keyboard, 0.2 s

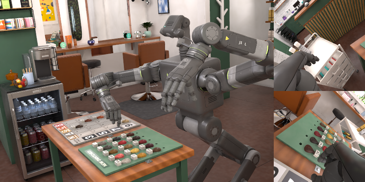R -146 516 1371, 1 100 -1, 53 -2 -85, 20, tips 15 22 124, 15 72 126, 7 43 74, -10 40 66, -21 39 59. L 110 282 889, 0 100 0, 85 0 53, 96, tips 15 12 123, 21 -106 124, 4 -106 125, -13 -107 122, -28 -104 102. Base. Camera 1430, -2 26 97, 100 8 0

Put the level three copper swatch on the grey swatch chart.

R> d21 f2 s32 i1 x1
